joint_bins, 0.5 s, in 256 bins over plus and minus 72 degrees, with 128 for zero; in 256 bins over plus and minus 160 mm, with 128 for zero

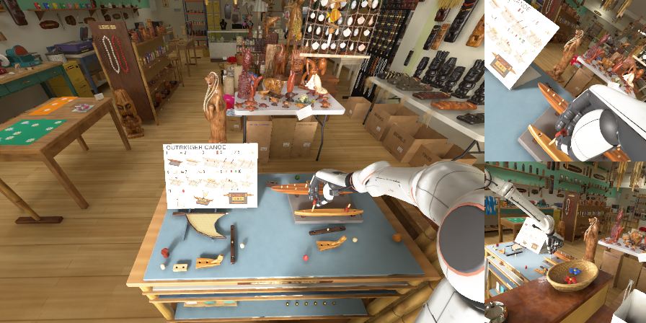R joints 1 13 114 45 38 -88, 625 110 139, 0 10 -100, 81 59 6, 5, tips 22 53 176, 34 80 178, 9 80 177, -14 60 80, -31 59 72. Torso joints 519. Base. Camera 21 190 758, 72 30 -62, 38 -92 0

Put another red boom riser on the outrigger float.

128 133 131 140 123 116 0 128 128 128 128 128 128 128 128 128 128 128 128 128 128 128 128 128 128 128
